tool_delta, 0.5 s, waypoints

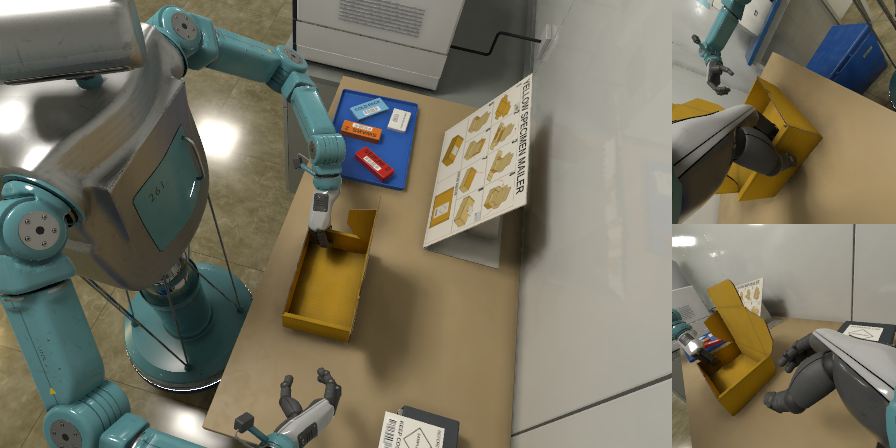R 7 866 215, -15 56 82, 99 1 17, 44, tips 15 17 124, 21 77 125, 4 76 125. L 47 954 573, 27 96 -7, 25 0 97, 3, tips 15 -38 124, 19 -56 125, 5 -56 125. Base. Camera 1843, 6 84 54, 100 -7 0

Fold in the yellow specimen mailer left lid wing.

R501503501500500500499t500500500m500500500 L501504500500500501497t503476489i501517493m500509495 B500500500
